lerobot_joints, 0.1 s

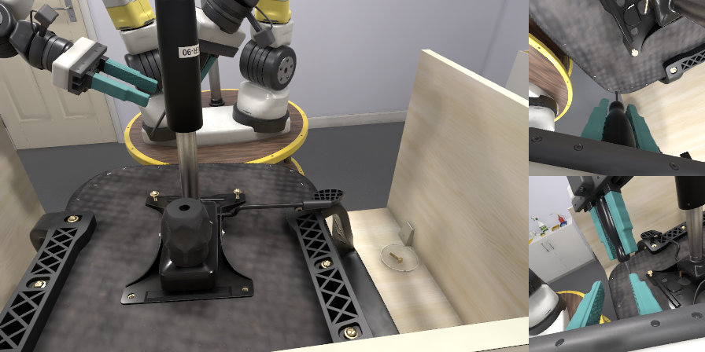R joints -17 0 -47 129 50 82 -125, 403 -120 404, 12 89 -44, 97 -21 -15, 40. L joints -44 5 -31 112 32 68 43, 437 -56 416, -12 -58 -81, 70 -63 35, 27. Camera 1071 21 645, -82 10 -56, 13 99 -2
{"right_j1.pos": -17.1, "right_j2.pos": -0.2, "right_j3.pos": -46.9, "right_j4.pos": 129.0, "right_j5.pos": 50.1, "right_j6.pos": 82.4, "right_j7.pos": -124.9, "right_grip.pos": 37, "left_j1.pos": -44.2, "left_j2.pos": 5.2, "left_j3.pos": -30.9, "left_j4.pos": 111.6, "left_j5.pos": 32.3, "left_j6.pos": 68.2, "left_j7.pos": 43.1, "left_grip.pos": 25}

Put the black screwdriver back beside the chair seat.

{"right_j1.pos": -17.1, "right_j2.pos": -0.3, "right_j3.pos": -46.9, "right_j4.pos": 129.0, "right_j5.pos": 50.1, "right_j6.pos": 82.3, "right_j7.pos": -124.8, "right_grip.pos": 37, "left_j1.pos": -41.1, "left_j2.pos": 5.8, "left_j3.pos": -31.3, "left_j4.pos": 112.6, "left_j5.pos": 36.5, "left_j6.pos": 70.8, "left_j7.pos": 29.9, "left_grip.pos": 0}
